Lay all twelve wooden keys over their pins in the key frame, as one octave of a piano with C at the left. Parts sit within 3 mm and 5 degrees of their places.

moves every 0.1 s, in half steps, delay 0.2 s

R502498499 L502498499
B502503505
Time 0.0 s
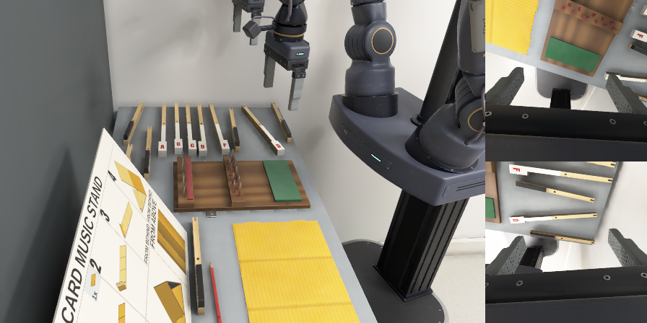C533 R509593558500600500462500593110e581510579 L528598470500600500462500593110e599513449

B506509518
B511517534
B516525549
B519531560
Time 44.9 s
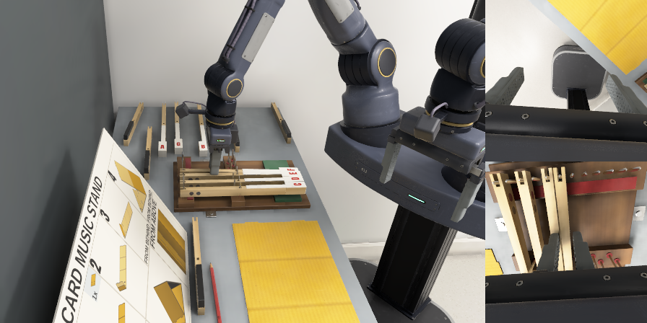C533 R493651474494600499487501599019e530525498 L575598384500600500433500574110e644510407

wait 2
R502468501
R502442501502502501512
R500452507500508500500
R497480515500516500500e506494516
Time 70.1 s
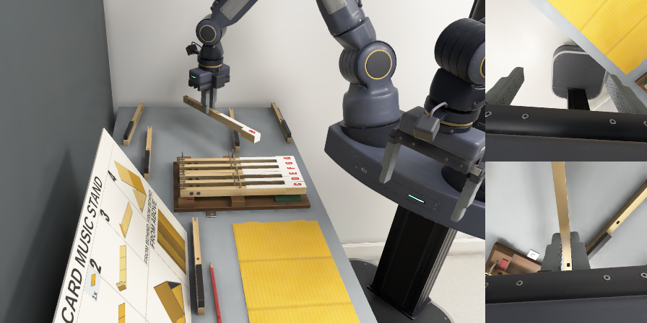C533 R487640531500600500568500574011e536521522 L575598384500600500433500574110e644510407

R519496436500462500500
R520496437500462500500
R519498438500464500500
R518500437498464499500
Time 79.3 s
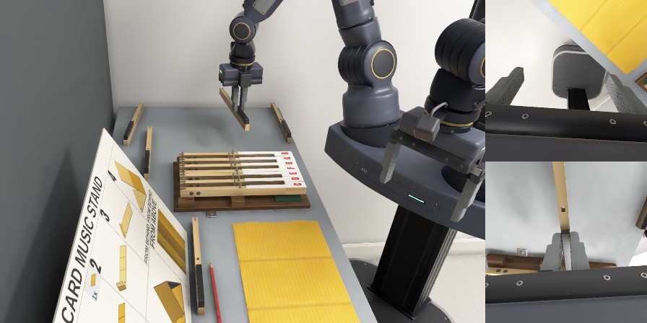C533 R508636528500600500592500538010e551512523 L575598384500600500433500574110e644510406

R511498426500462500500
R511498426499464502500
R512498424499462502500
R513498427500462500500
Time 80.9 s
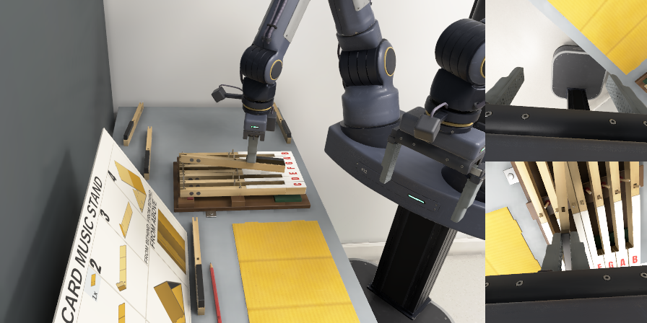C533 R516639466500600500501500600010e543516500 L575598384500600500433500574110e644510407

R502506494
hold
R502498501499500502500
hold
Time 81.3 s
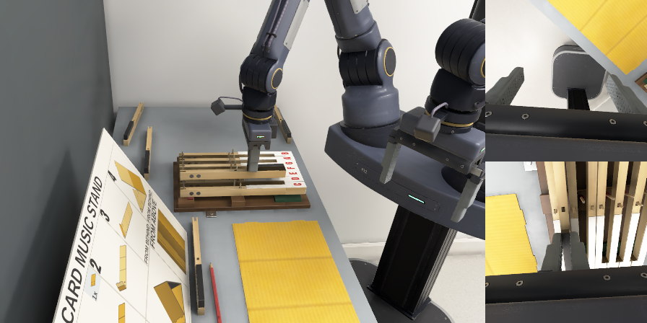C533 R516641463500600500488500599010e541517499 L575598384500600500433500574110e644510407

hold
R502502501
R500504500
R500508500
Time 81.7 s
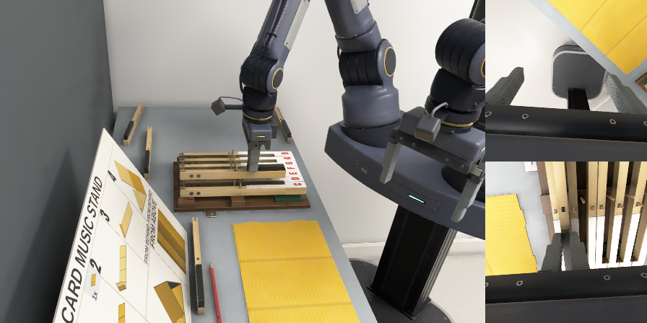C533 R516641462500600499487500599010e542517499 L575598384500600500433500574110e644510407

R502510501
R502512501
R502514501
R502520501
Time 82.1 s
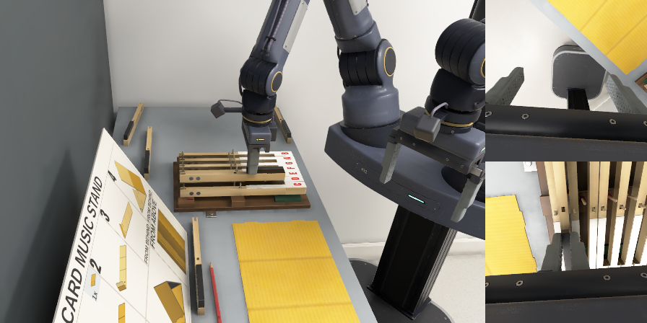C533 R516643462500600500487500599010e540518497 L575598384500600500433500574110e644510407

R502526501
R502526501
R502524501500500500510
R502512501500500500508
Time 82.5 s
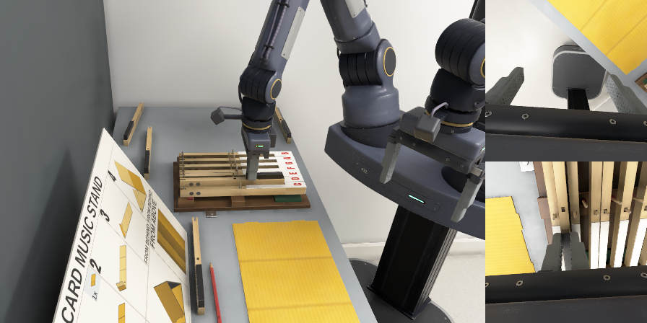C533 R516647462500600500487500599010e538520494 L575598384500600500433500574110e644510407

hold
hold
R502500501
hold
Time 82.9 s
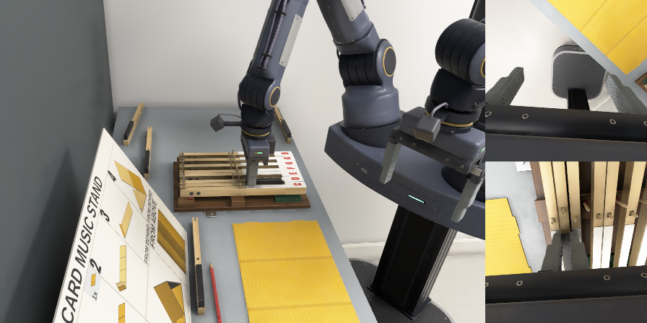C533 R516650462500600500487500599019e536522492 L575598384500600500433500574110e644510407

hold
R502498501
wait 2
R502468501
R500442500500500500514
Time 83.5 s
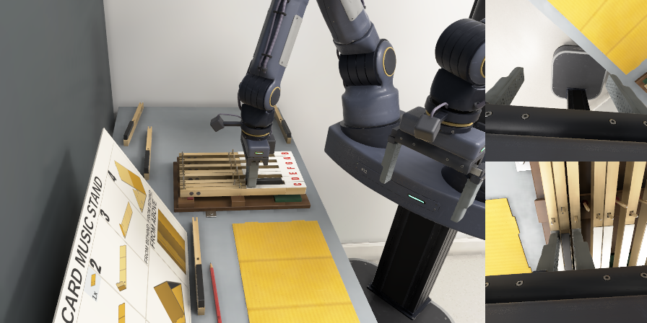C533 R516651462500600500487500599018e536522492 L575598384500600500433500574110e644510407

R496454502500508500500
R491486506500516500500
R481500511500526500500
R469500518500534500500
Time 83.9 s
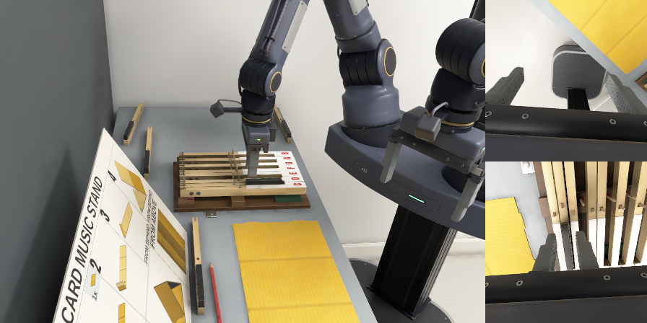C533 R515642463500600500492500600032e540518497 L575598384500600500433500574110e644510407

R457498525500536500500
R450498529500538500500
R442500533502538501500
R434500538502538501500
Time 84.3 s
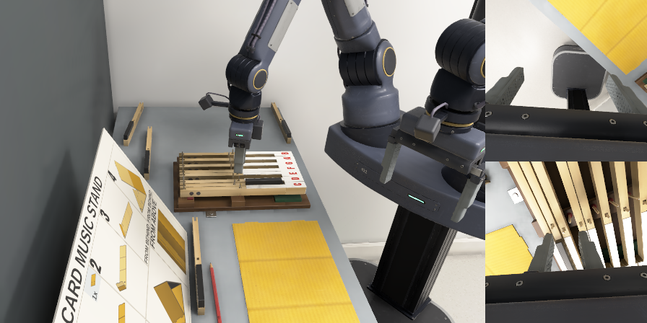C533 R506642468500600500520500598032e538519498 L575598384500600500433500574110e644510407

R434498535499536502500
R432498537499536502500
R432498537500538500500
R436498535500538500500
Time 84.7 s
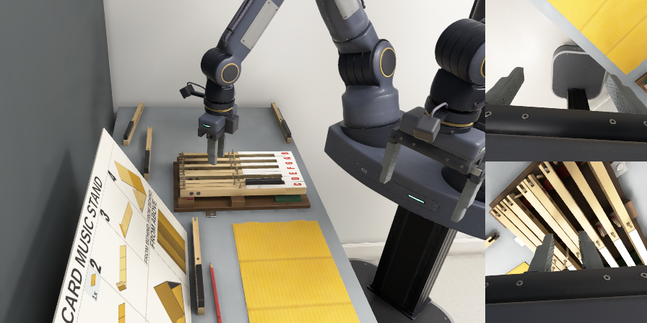C533 R493643475500600500544500590032e535521499 L575598384500600500433500574110e644510407

R436498535500536500500e471522507
R435500536502536501500
R432500537501536503500
R434498535499536502500
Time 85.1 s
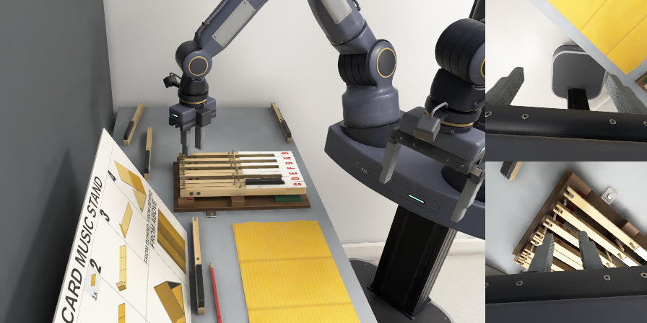C533 R478643482500600500568500574032e529526500 L575598384500600500433500574110e644510407

R435498536500538500500
R436498535500538500500
R439502534500536500500
R446510531501536503500
